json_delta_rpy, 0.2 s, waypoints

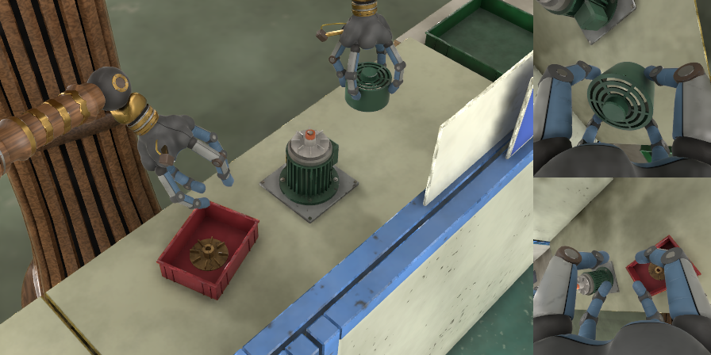R 462 234 260, 40 50 -77, -61 -48 -63, 70, tips 0 -45 179, 45 0 179, 0 45 179, -45 0 179. L 244 724 169, 33 -6 -94, -78 -58 -24, 108, tips 0 64 179, 62 0 178, 0 -64 178, -66 0 179. Camera 1394 -24 1356, -61 25 -75, 40 91 -3

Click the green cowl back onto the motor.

{"right": {"position": {"x": 0.2, "y": -0.2, "z": 0.0}, "thumb": {"thumb_x": 0.0, "thumb_y": 0.8, "thumb_z": -0.1}, "index": {"index_x": -0.1, "index_y": 0.0, "index_z": 0.1}, "middle": {"middle_x": 0.2, "middle_y": -0.8, "middle_z": 0.0}, "ring": {"ring_x": -0.1, "ring_y": 0.0, "ring_z": 0.0}}, "left": {"position": {"x": 9.0, "y": -17.6, "z": 45.2}, "rotation": {"roll": -0.2, "pitch": -0.1, "yaw": -0.2}, "grip": 0.48, "thumb": {"thumb_x": 0.0, "thumb_y": -28.5, "thumb_z": -7.5}, "index": {"index_x": -39.2, "index_y": -0.1, "index_z": -12.6}, "middle": {"middle_x": 0.1, "middle_y": 41.3, "middle_z": -12.5}, "ring": {"ring_x": 41.6, "ring_y": 0.0, "ring_z": -12.6}}}
